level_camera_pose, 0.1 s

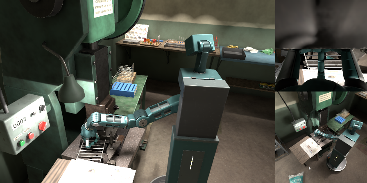R -277 904 940, 0 100 -2, 85 -1 -52, 1, tips 0 -8 137, 7 4 137, -9 5 136. Base. Camera 1754, 1 47 88, 100 -3 0
R431726485500600498585499448001t500500500i500500500m500500500 B500500500

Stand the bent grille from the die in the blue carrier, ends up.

R431726485500600498585499448000t500503498i496498497m505497497
